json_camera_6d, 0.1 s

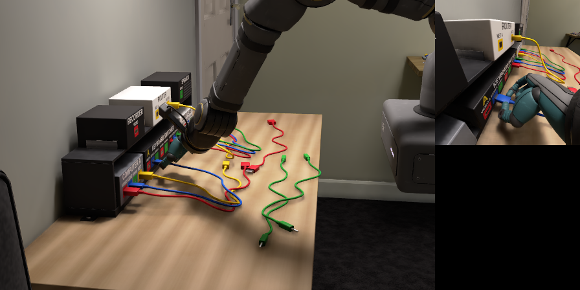R -113 41 1227, -68 66 33, 24 -23 94, 4, tips 13 28 90, 15 52 91, 6 38 53. Base. Camera 1165, -1 -96 -28
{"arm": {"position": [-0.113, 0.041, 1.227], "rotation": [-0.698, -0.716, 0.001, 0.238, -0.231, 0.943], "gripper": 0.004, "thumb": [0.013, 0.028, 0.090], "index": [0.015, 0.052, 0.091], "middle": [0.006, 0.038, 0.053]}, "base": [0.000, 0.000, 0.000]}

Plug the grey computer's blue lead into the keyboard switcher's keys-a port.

{"arm": {"position": [-0.118, 0.040, 1.227], "rotation": [-0.699, -0.715, -0.002, 0.234, -0.231, 0.945], "gripper": 0.000, "thumb": [0.017, 0.047, 0.079], "index": [0.019, 0.035, 0.081], "middle": [0.006, 0.038, 0.053]}, "base": [0.000, 0.000, 0.000]}
